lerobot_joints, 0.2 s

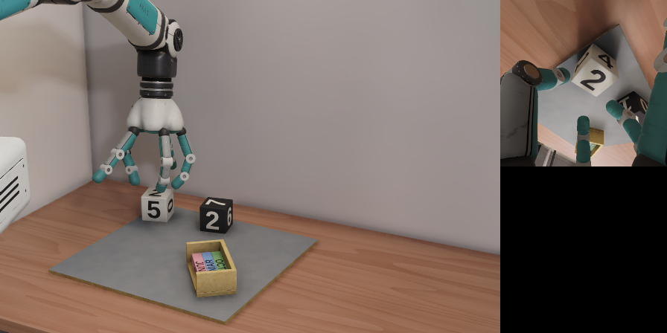R joints 10 76 44 -1 73 104, 720 -120 84, -22 2 -98, -39 -92 7, 63, tips 0 -40 146, 113 -36 129, 23 32 147, -23 32 147, -112 -36 130. Torso joints 764. Base. Camera -652 -427 618, 94 9 -34, 10 -100 1
{"j1.pos": 10.0, "j2.pos": 76.0, "j3.pos": 43.7, "j4.pos": -1.1, "j5.pos": 72.5, "j6.pos": 103.6, "grip.pos": 40, "thumb_x.pos": 0.0, "thumb_y.pos": -39.5, "thumb_z.pos": 146.5, "index_x.pos": 113.0, "index_y.pos": -36.5, "index_z.pos": 128.9, "middle_x.pos": 23.0, "middle_y.pos": 31.6, "middle_z.pos": 146.8, "ring_x.pos": -23.4, "ring_y.pos": 31.6, "ring_z.pos": 146.9, "little_x.pos": -111.9, "little_y.pos": -36.3, "little_z.pos": 130.1, "t1.pos": 763.7, "forward.pos": 0.0, "left.pos": 0.0, "turn_left.pos": 0.0}

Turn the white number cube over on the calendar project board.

{"j1.pos": 10.1, "j2.pos": 75.7, "j3.pos": 44.5, "j4.pos": -0.9, "j5.pos": 71.8, "j6.pos": 103.5, "grip.pos": 40, "thumb_x.pos": 0.0, "thumb_y.pos": -39.6, "thumb_z.pos": 146.5, "index_x.pos": 112.4, "index_y.pos": -36.5, "index_z.pos": 128.6, "middle_x.pos": 23.0, "middle_y.pos": 31.8, "middle_z.pos": 146.7, "ring_x.pos": -23.6, "ring_y.pos": 31.6, "ring_z.pos": 146.9, "little_x.pos": -113.8, "little_y.pos": -36.9, "little_z.pos": 128.1, "t1.pos": 763.7, "forward.pos": -0.1, "left.pos": -0.1, "turn_left.pos": 0.0}
